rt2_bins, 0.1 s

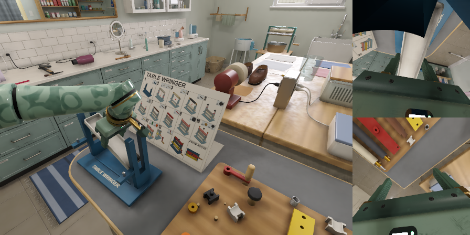R 500 -462 288, -1 0 -100, 87 50 -1, 110. L 590 287 147, 21 42 -88, -89 46 0, 55. Base. Head 8 33. Camera 185 13 520, 83 12 -55, 15 -99 0

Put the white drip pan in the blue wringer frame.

0 128 128 128 128 128 128 0 128 128 118 121 132 128 150 128 128 128 128 128
